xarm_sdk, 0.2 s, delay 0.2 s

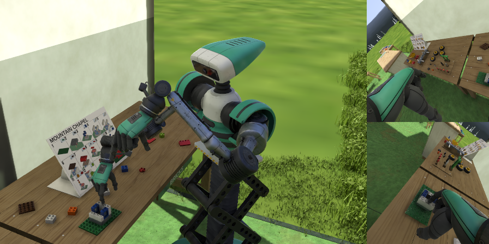R 519 -82 867, -17 4 -98, 83 54 -12, 49, tips 15 4 124, 15 91 125, 7 44 74, -10 40 66, -22 39 59. L 541 230 1240, 0 0 -100, -100 0 0, 72, tips 15 12 123, 15 -105 124, 6 -44 74, -10 -40 67, -21 -38 62. Base. Camera 890 1122 1798, -47 -77 -43, -86 50 3
right.set_servo_cartesian([518.6, -81.5, 866.6, -173.2, -7.3, 122.4])
right.set_gripper_position(432)
right.move_thumb(14.9, 3.5, 124.3)
right.move_index(15.0, 91.0, 124.9)
right.move_middle(6.6, 43.5, 74.1)
right.move_ring(-9.8, 40.4, 66.1)
right.move_little(-21.6, 38.7, 59.4)
left.set_servo_cartesian([540.6, 229.6, 1240.0, -179.8, -0.2, -90.0])
left.set_gripper_position(637)
left.move_thumb(15.1, 12.3, 123.0)
left.move_index(15.0, -105.4, 123.7)
left.move_middle(6.1, -43.7, 74.2)
left.move_ring(-9.6, -39.7, 67.2)
left.move_little(-21.3, -38.5, 61.5)
base.move(0.0, 0.0, 0.0)

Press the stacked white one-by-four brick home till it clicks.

right.set_servo_cartesian([518.5, -86.2, 894.6, -170.5, -7.5, 121.8])
right.set_gripper_position(450)
right.move_thumb(14.6, 3.7, 124.8)
right.move_index(15.3, 93.4, 125.0)
right.move_middle(6.6, 43.6, 74.2)
right.move_ring(-9.8, 40.5, 66.2)
right.move_little(-21.4, 38.4, 59.3)
left.set_servo_cartesian([543.4, 229.8, 1238.8, -179.9, -0.2, -90.0])
left.set_gripper_position(635)
left.move_thumb(15.1, 12.0, 123.1)
left.move_index(15.4, -105.7, 124.2)
left.move_middle(6.1, -43.7, 74.0)
left.move_ring(-9.6, -39.7, 65.9)
left.move_little(-21.2, -38.5, 59.8)
base.move(0.1, 0.0, 0.0)
